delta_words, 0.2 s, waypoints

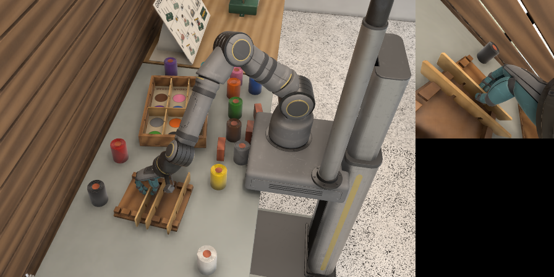R -178 1031 792, 0 100 0, -96 0 27, 12, tips 12 27 104, 17 51 106, 4 52 105. Base. Camera 1878, 0 71 70, 100 0 0

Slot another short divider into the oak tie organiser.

R right 0 close 11t501506500i500494500m500494500 B500500500
